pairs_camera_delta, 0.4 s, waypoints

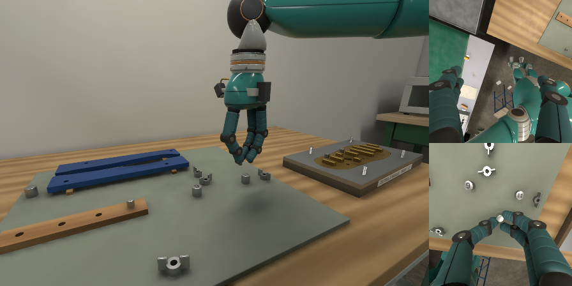R 56 21 396, 0 96 28, 76 -18 63, 3, tips 0 -12 146, 12 11 148, -12 6 146. L -387 -191 -239, 0 96 28, 70 -20 69, 126, tips 0 75 145, 12 -74 147, -12 -74 147. Base. Head -46 16. Camera 1068, 0 -96 -28

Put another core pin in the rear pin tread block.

R: position x=+145 y=-15 z=+51 rotation rx=-0.1 ry=+9.5 rz=+2.6 grip=-3 thumb thumb_x=+0 thumb_y=+5 thumb_z=-2 index index_x=+0 index_y=-6 index_z=-2 middle middle_x=+0 middle_y=+1 middle_z=+0 | L: position x=+0 y=+0 z=+0 | base forward=+0 left=+0 turn_left=+0.0
